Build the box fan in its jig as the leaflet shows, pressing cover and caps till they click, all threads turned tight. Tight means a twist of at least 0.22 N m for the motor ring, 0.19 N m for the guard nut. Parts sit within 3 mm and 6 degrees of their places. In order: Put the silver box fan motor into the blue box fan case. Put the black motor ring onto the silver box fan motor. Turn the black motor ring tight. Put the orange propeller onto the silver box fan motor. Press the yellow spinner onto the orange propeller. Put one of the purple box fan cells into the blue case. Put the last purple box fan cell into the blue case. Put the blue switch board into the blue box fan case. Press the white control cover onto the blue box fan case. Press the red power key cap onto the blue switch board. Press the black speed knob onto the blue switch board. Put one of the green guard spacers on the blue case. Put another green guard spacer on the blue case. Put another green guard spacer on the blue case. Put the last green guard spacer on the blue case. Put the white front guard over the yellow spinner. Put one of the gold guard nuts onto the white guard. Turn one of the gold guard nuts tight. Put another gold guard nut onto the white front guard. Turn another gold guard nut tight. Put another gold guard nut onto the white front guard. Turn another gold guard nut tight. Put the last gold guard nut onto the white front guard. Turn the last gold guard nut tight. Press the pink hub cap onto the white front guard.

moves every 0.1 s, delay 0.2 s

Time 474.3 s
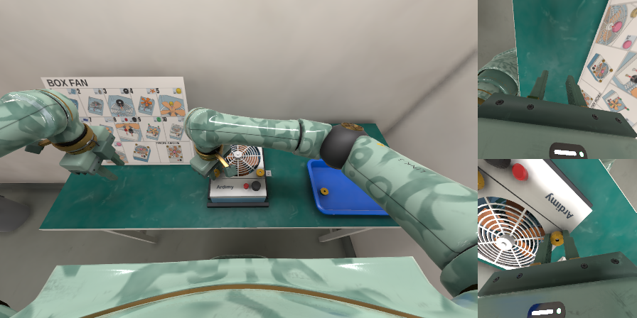C558 R483623311500600499439499420022e555572301 L414609306500600500504500600036e368555251

R501500500501504500500
R501500500501524500500
R501500500500544500500
R501500500500553499500e500495503
R501500500500556499500
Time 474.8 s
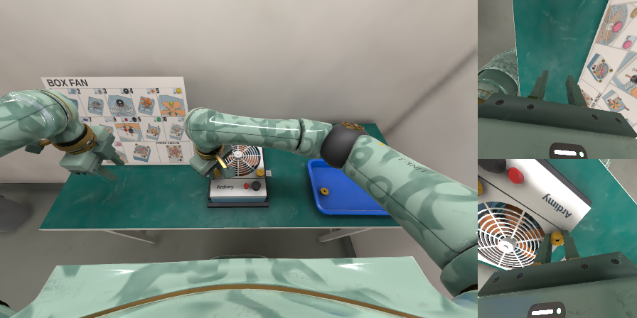C558 R483623311499600500422499438022e555570302 L414609306500600500504500600036e368555250

R501500500500556500500
R501500500500556500500
R500500500500555500500
R500500500500556500500
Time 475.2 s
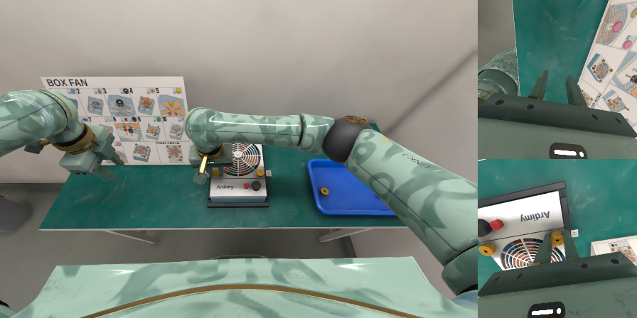C558 R483623311500600500401500515022e555567303 L414609306500600500504500600036e368554250

R500500500500556500500
R500500500500556500500e500494502
R500500500500556500500
R500500500500556500500
